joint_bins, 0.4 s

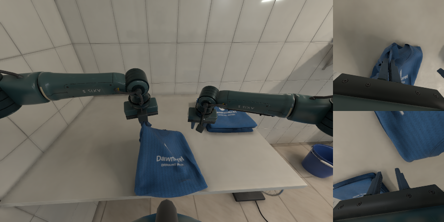R joints 93 36 -99 97 -106 75 -109, 538 -149 922, 31 -3 -95, 11 99 1, 36. L joints 102 29 -98 103 -96 84 -92, 489 94 987, 26 5 -96, 25 -97 2, 5. Torso joints 378. Base. Head 0 36. Camera 117 0 1321, 81 0 -59, 0 -100 0

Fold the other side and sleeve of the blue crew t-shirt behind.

128 128 128 128 128 128 128 83 141 141 133 159 131 142 167 6 128 128 128 128 128 128
